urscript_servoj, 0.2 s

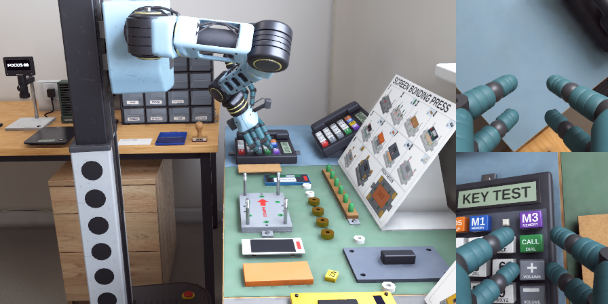R joints 88 22 -122 127 33 -74 -136, 381 -24 58, 53 12 -84, -13 -97 -22, 30, tips 19 -23 131, 19 23 131, -19 20 130, -19 -20 130. L joints 98 92 -116 132 -100 60 -97, 374 287 111, 21 -23 -95, -74 -68 0, 25, tips 19 20 131, 19 -21 131, -19 -21 131, -19 20 131. Torso joints 716. Base. Camera 110 -1344 501, 12 94 -33, 99 -13 -2
servoj([1.5327, 0.3759, -2.1300, 2.2099, 0.5748, -1.2945, -2.3687]) # right
rq_move(186) # right
set_thumb([0.019, -0.023, 0.131]) # right
set_index([0.019, 0.023, 0.131]) # right
set_middle([-0.019, 0.020, 0.130]) # right
set_ring([-0.019, -0.020, 0.130]) # right
servoj([1.7138, 1.6092, -2.0182, 2.3086, -1.7467, 1.0387, -1.6889]) # left
rq_move(198) # left
set_thumb([0.019, 0.020, 0.131]) # left
set_index([0.019, -0.021, 0.131]) # left
set_middle([-0.019, -0.021, 0.131]) # left
set_ring([-0.019, 0.020, 0.131]) # left
set_torso([0.716])
set_base([0.000, 0.000, 0.0000])

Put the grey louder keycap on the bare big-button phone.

servoj([1.5367, 0.3776, -2.1270, 2.2130, 0.5797, -1.2951, -2.3705]) # right
rq_move(185) # right
set_index([0.019, 0.024, 0.131]) # right
set_middle([-0.019, 0.021, 0.130]) # right
set_ring([-0.019, -0.021, 0.130]) # right
set_thumb([0.019, 0.021, 0.132]) # left
set_middle([-0.019, -0.020, 0.131]) # left
set_ring([-0.019, 0.021, 0.131]) # left
